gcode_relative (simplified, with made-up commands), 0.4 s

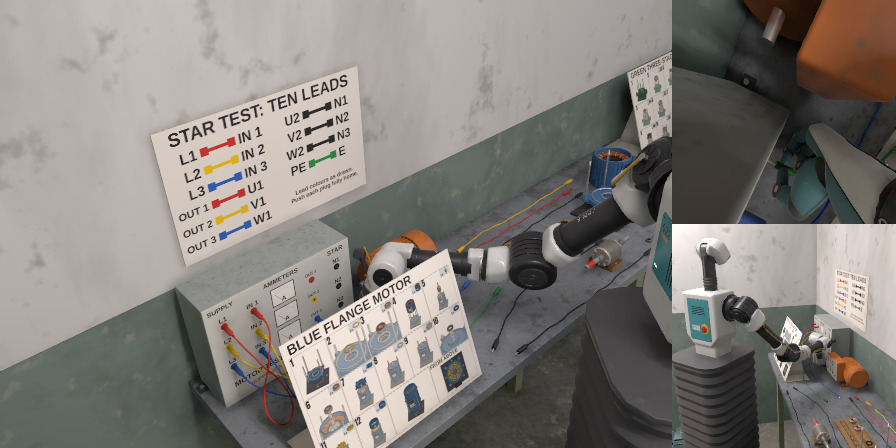R 633 -275 38, 79 35 -50, -36 -39 -85, 0, tips 18 35 106, 20 54 108, 7 45 63, -10 43 56, -22 42 50. Base. Camera 445 787 1004, 13 -85 -52, -99 -9 -9

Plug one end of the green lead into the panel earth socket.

G91 G1 X-0.1 Y-1.4 Z-0.5 A-0.4 B-0.3 C0.3 S0.0
M100 (thumb) 1.7 7.2 -5.1
M100 (index) 2.3 -7.0 -5.9
